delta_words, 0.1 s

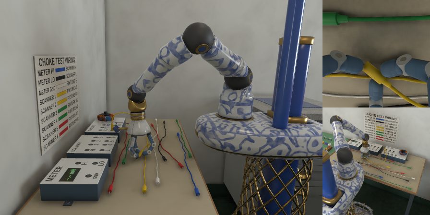R -72 400 923, 8 99 -8, 48 3 88, 21, tips 0 -25 132, 13 7 133, -14 7 133. Base. Camera 1210, 1 21 98, 100 -3 0

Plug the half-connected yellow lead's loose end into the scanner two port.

R up 9 tipaway 0 close 1t500500500i499500499m501500499 B500500500
